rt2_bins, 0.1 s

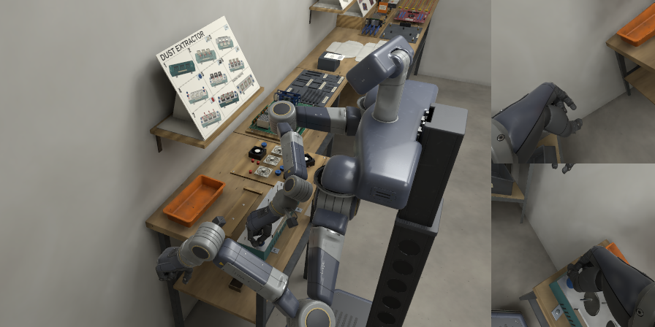R 312 190 66, 0 1 -100, 87 49 0, 0, tips 29 62 110, 17 54 123, 7 45 63, -10 43 56, -22 42 51. L 420 468 151, -1 0 -100, -100 1 1, 11, tips 15 -29 125, 15 -65 126, 7 -44 74, -10 -40 66, -21 -39 60. Base. Camera -68 1030 1064, 36 -72 -59, -90 -45 -1

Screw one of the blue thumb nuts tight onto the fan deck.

0 128 127 128 128 128 128 255 128 127 129 128 128 128 128 128 128 128 128 128 128 128 128 128 127 129 128 128 128 228 128 128 128 128 128 128 128 128 128 128 128 128 128 128 128 128 128 128
